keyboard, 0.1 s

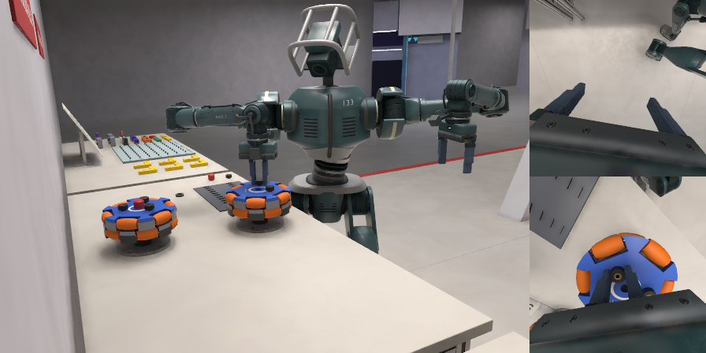R -30 358 1305, 0 100 0, 97 0 -23, 24. L 532 306 1217, 0 100 0, -19 0 98, 110. Base. Camera 480, -1 26 97, 100 4 0

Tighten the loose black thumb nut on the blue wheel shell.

R> e11 x24
